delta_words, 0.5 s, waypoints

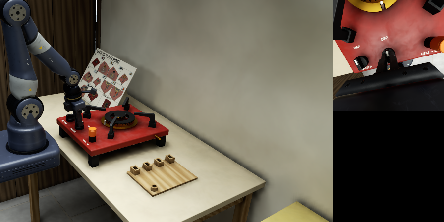R -313 749 1475, 14 98 11, 61 0 -79, 11. Base. Camera 870, 4 41 91, 100 -9 0

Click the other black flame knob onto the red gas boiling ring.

R right 1 up 3 open 15 B500500500
